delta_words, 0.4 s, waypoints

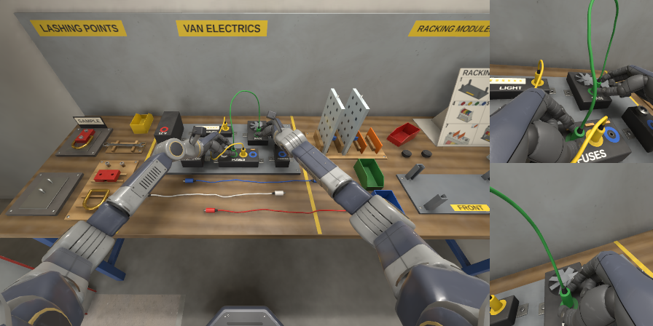R 60 545 653, -66 62 42, 49 -7 87, 10, tips 15 29 124, 15 65 126, 7 43 74, -10 41 65, -21 39 59. L -49 547 541, 77 64 2, 0 3 -100, 3, tips 19 -33 125, 17 -57 126, 7 -45 63, -10 -43 56, -22 -41 51. Base. Head 0 49. Camera 613, 0 75 66, 100 0 0

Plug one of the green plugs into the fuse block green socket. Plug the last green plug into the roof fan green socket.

R up 14 away 4 tipnear 2 tipleft 1 open 1t500501500i500500500m500500500r500500500l500500500 L right 1 down 12 near 2 tipnear 1 tipleft 1 close 3t499472488i505528486r500500500l500500500 B500500500 E500500
